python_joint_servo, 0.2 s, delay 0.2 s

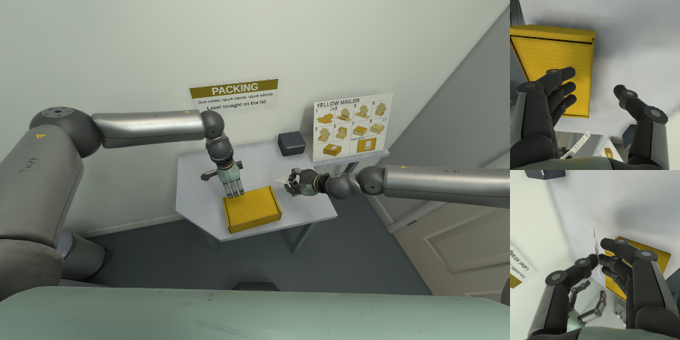R joints 81 57 -117 120 -13 -30 -74, 538 -135 962, 56 42 -72, -71 -21 -67, 0, tips 0 -3 142, 23 17 146, 0 10 144, -23 17 147. L joints 84 28 -103 94 -68 -6 -6, 526 93 935, 3 -10 -99, 95 31 0, 55, tips 0 37 145, 23 -36 147, 0 -36 147, -23 -36 147. Torso joints 846. Base. Head 1 53. Camera 129 0 1565, 60 1 -80, 2 -100 0
right.servo_j([1.422, 0.991, -2.046, 2.095, -0.233, -0.525, -1.297])
right.gripper.move(0.000)
right.move_thumb(0.000, -0.003, 0.142)
right.move_index(0.023, 0.017, 0.146)
right.move_middle(0.000, 0.010, 0.144)
right.move_ring(-0.023, 0.017, 0.147)
left.servo_j([1.471, 0.480, -1.799, 1.648, -1.192, -0.101, -0.108])
left.gripper.move(0.055)
left.move_thumb(0.000, 0.037, 0.145)
left.move_index(0.023, -0.036, 0.147)
left.move_middle(0.000, -0.036, 0.147)
left.move_ring(-0.023, -0.036, 0.147)
torso.move(0.846)
base.move(0.000, 0.000, 0.000)
head.move(0.021, 0.920)

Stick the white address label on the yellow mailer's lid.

right.servo_j([1.302, 0.760, -2.051, 2.239, -0.146, -0.985, -1.258])
right.move_thumb(0.000, 0.011, 0.134)
right.move_middle(0.000, -0.005, 0.137)
left.servo_j([1.472, 0.480, -1.798, 1.648, -1.193, -0.100, -0.107])
left.gripper.move(0.056)
left.move_ring(-0.023, -0.035, 0.147)
torso.move(0.845)
